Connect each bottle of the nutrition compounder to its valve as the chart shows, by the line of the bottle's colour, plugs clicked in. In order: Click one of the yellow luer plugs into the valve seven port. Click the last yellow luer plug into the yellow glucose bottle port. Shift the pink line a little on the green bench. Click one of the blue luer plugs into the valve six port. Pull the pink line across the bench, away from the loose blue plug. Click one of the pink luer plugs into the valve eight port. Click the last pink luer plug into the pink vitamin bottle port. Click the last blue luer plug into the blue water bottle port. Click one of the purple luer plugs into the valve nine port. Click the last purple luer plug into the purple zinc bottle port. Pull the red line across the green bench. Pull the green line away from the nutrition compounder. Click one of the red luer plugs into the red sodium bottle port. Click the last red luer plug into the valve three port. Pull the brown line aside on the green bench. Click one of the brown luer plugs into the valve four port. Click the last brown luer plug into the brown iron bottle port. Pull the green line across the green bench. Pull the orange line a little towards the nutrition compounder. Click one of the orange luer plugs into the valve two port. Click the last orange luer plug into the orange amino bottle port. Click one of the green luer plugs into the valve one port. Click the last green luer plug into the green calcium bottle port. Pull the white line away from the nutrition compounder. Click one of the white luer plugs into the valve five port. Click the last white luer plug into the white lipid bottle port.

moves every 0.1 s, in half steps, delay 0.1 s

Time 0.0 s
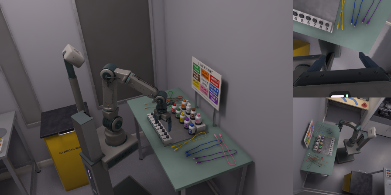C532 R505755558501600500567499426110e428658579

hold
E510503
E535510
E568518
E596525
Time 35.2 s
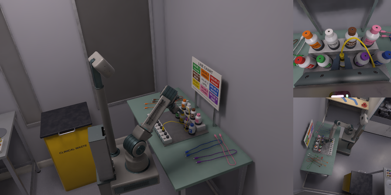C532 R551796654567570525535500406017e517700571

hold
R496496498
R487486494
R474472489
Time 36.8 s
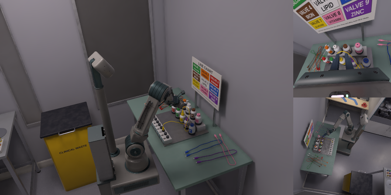C532 R555759627549562561552535422017e503669525

R579536439491488522500
R579542443488490521500
R578546445486494520500
R578552445482496518500
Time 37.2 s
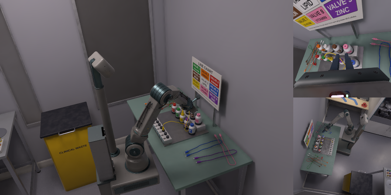C532 R569766616536571561553538424017e504670527

R580560446479500516500
R579564447475502515500
R577566451473506514500
R575570452470510512500
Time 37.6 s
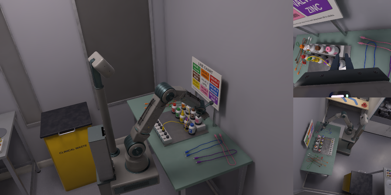C532 R586778605525583550549534420017e511676538

R571574455469514509500
R564574460468516507500
R552572466468520502500
R540568473470520498500
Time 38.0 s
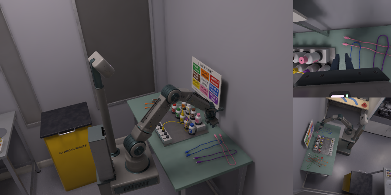C532 R600792595522593529540519410017e520688551

R526562484472520498500
R515552492481514497500
R505540498
R501526498498502499500
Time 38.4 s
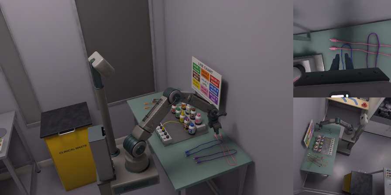C532 R606805591524597508528501404017e522699565

R498516499
R499510502
hold
hold
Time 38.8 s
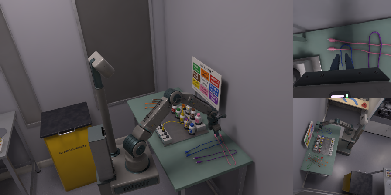C532 R606810591525597507527500404017e523702566

hold
hold
R505522504500504500500
R508544506500506500500
R511558510500506500500
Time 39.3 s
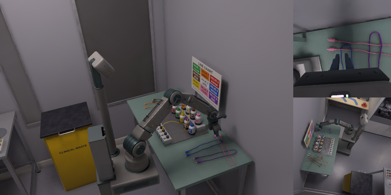C532 R607811591525597507526500403017e524703566

R512554508501506498500
R506544505
R502532501500502500500
R500522500
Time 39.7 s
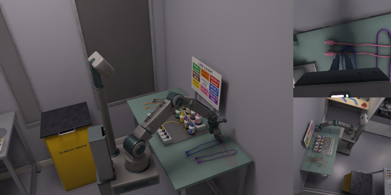C532 R609822593525597506522500403017e527711569

R500518500
hold
hold
hold
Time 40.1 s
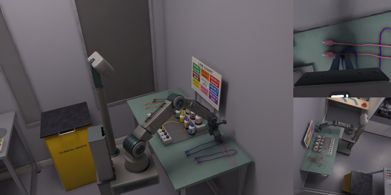C532 R609825593526596506522500402016e528713569

R498510499499500502484
R498506499
R498502499
R500500500
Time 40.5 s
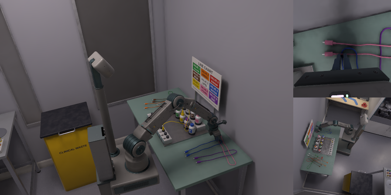C532 R609825593526596506522500402009e528713569

hold
hold
hold
hold
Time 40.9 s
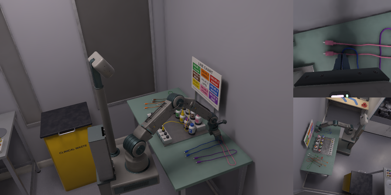C532 R609824593525597506522500402003e528713569

hold
hold
hold
R499482497
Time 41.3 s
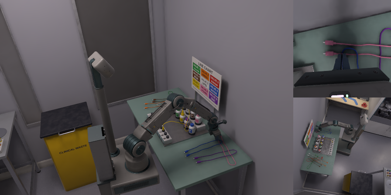C532 R609824593525597506522500402003e528713570

R501456498
R503420499
R503398499
R504388497501500498500
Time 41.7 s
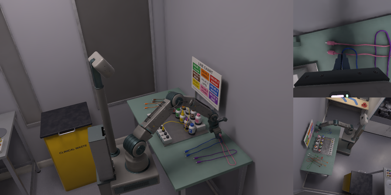C532 R609816593525597506522500402003e526708568

R506388496
R506388496502500496500
R508388497503500495500
R506388496504500493500e465454485
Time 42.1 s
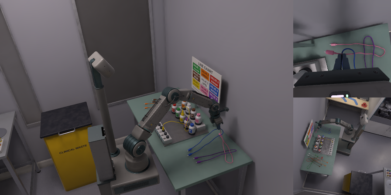C532 R610793593527596507522501402003e519696564

R506388496504500491500
R505388498505500489500
R506388496506500487500
R509388495508500484500
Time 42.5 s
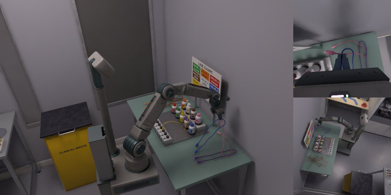C532 R611769592533594510522502402003e512686560

R511388496508500484500
R511386496508500484500
R509386495506500487500
R504388493504500491500
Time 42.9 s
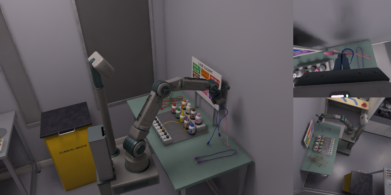C532 R613746591543589515522505403003e505678555

R494396490
R459430480497500505500
R419468469493500514500
R395498464490500520500
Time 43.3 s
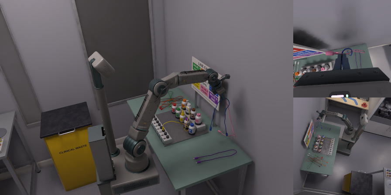C532 R611726588545588516523506403003e500673550

R389510463490500520500
R389516463490500520500
R389516463491500518500
R389516463493500514500
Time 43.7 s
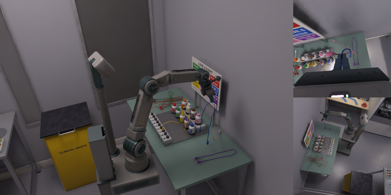C532 R589726581534593510522503402003e487665542

R391516464495500511500
R391516464496500507500
R391514464497500505500
R392514465
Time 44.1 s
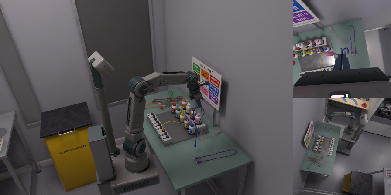C532 R566730574527596507522501402003e473659530

R394514466498500504500
R394514466e446498409
R398516468
R422532477
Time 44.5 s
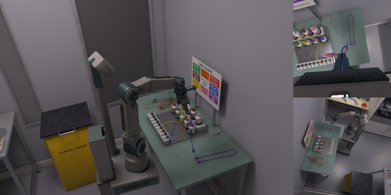C532 R544732567526596506522500402003e460658512

R458548491
R511562514
R555568529
R578570536
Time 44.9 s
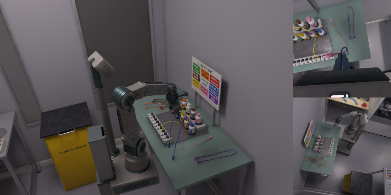C532 R535741565525597506522501402003e457658506

R580568537
R579568534
R579570534
R576576535
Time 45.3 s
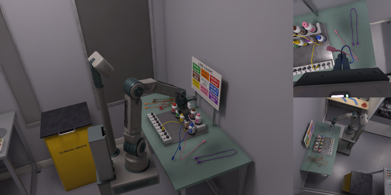C532 R550756573525597506522500402003e470658528

R571580533
R566584530501500498500
R564586529
R562588528
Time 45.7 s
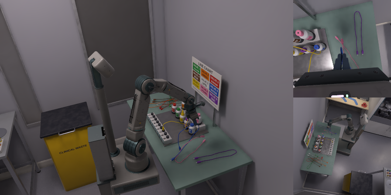C532 R567775580525597505522500402003e489668549

R562590528
R560590527
R560590527
R562588528
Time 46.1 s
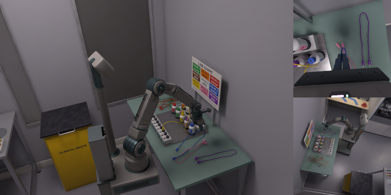C532 R579794585525597505522500402003e505680560

R562588528
R561588530
R560586527
R552574526
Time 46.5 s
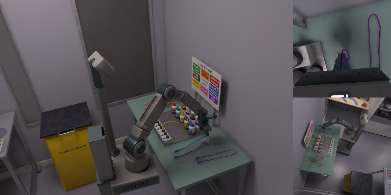C532 R591810590525597505522500402003e515693565

R542556518
R523530511
hold
hold
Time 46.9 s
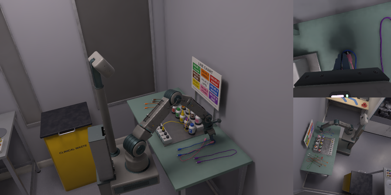C532 R599822594525597506522500402003e524705569

hold
hold
hold
hold
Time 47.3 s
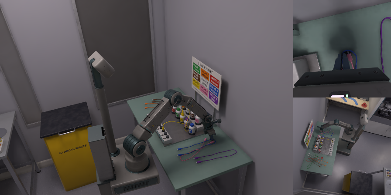C532 R599822594525597506522500402003e524705569

hold
R500500500500500500525
hold
hold
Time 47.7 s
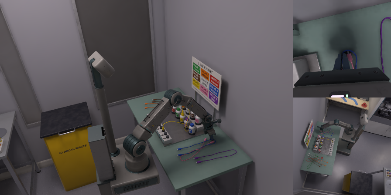C532 R599822594525597506522500402003e524705569

hold
R500496500
R496484498
R492468498
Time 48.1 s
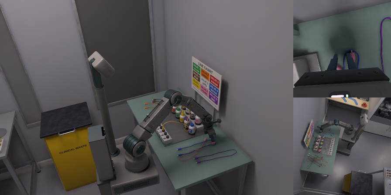C532 R599821594525597506522500402028e523704568

R486448497
R480434495498500504497
R472430489497498516500
R463434484493496528500
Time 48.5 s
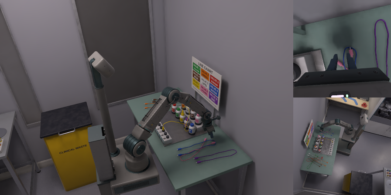C532 R596812594525597506522500402025e519698567

R452434479491496536500e489476481
R438434476490496539500
R425438476488496539500
R416448477486496538500
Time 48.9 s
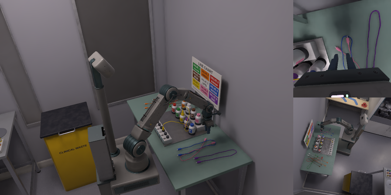C532 R587798590502600501524500403025e516692562

R408460479486496538500
R402474481486496538500
R400490482486496538500
R403506484485494539500
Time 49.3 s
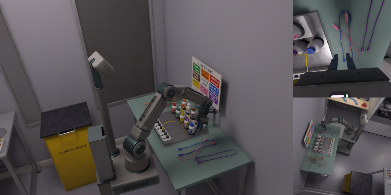C532 R568790586477597491527498404025e513687560

R413524482485492539500
R424538478486492538500
R439550479489492537500
R455558482490492535500
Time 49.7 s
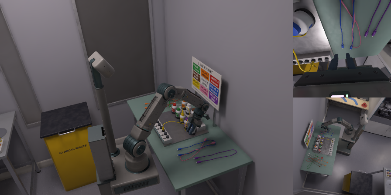C532 R550794582453586481533497406025e514690563

R475562488492490534500
R488558492496492527500
R495550496497496514500
R496540498
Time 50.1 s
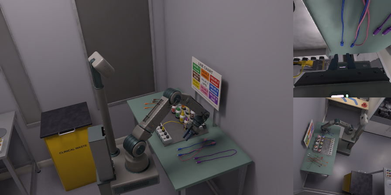C532 R544806579436572473539500408025e523703567

R498526499
R500516500500500500500
hold
R500502500
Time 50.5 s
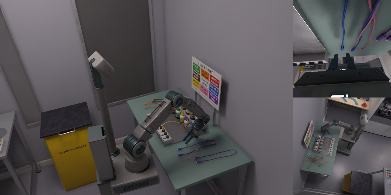C532 R544812579435571472540500408025e526708568

hold
hold
R477520489500508500500
R453538477500516500500e498494499
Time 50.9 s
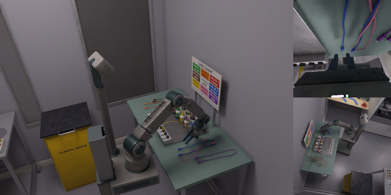C532 R543813579435571472539500408025e526708568

R448544474500516500500
R462536482500510500500
R478532489500506500500
R491526496
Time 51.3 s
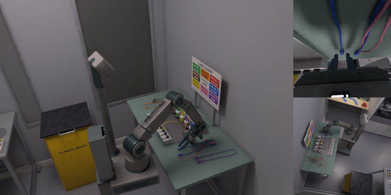C532 R534821575433571478530500405025e526708568

R496518498
R500512500500500500491
R500506500
R502506496
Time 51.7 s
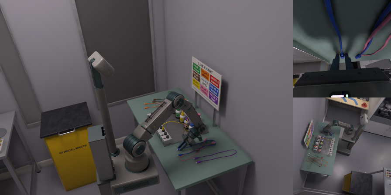C532 R533824575432570479529500404017e527710568

hold
hold
R502504496499498497484
R502502496
R499502497
